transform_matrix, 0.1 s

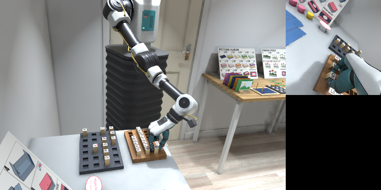R 521 -245 31, -2 -4 -100, -35 -94 5, 5, tips 16 32 124, 16 60 125, 7 45 63, -10 43 56, -22 42 51. Base. Camera 1031 -716 578, -73 55 -41, 57 82 7
matrix: 0.937 -0.349 -0.018 0.521 -0.350 -0.936 -0.045 -0.245 -0.001 0.048 -0.999 0.031; gripper: 0.005; thumb: 0.016 0.032 0.124; index: 0.016 0.060 0.125; middle: 0.007 0.045 0.063; ring: -0.010 0.043 0.056; little: -0.022 0.042 0.051
base: 0.000 0.000 0.000

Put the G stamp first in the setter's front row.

matrix: 0.937 -0.350 -0.017 0.521 -0.350 -0.936 -0.044 -0.246 -0.001 0.048 -0.999 0.028; gripper: 0.000; thumb: 0.016 0.039 0.122; index: 0.016 0.054 0.123; ring: -0.010 0.043 0.055
